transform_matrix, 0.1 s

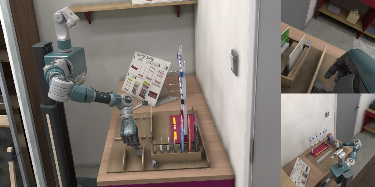R 557 -345 65, 24 4 -97, 20 -98 1, 11, tips 15 29 124, 15 65 125, 6 44 75, -10 40 66, -22 39 59. Base. Camera 1059 -1730 903, -30 88 -36, 95 29 -8
matrix: 0.950 0.201 0.238 0.557 0.196 -0.980 0.044 -0.345 0.242 0.005 -0.970 0.065; gripper: 0.011; thumb: 0.015 0.029 0.124; index: 0.015 0.065 0.125; middle: 0.006 0.044 0.075; ring: -0.010 0.040 0.066; little: -0.022 0.039 0.059
base: 0.000 0.000 0.000

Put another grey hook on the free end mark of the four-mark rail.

matrix: 0.958 0.158 0.237 0.560 0.152 -0.987 0.043 -0.343 0.241 -0.005 -0.970 0.047; index: 0.015 0.066 0.125; middle: 0.007 0.044 0.074; ring: -0.010 0.041 0.066
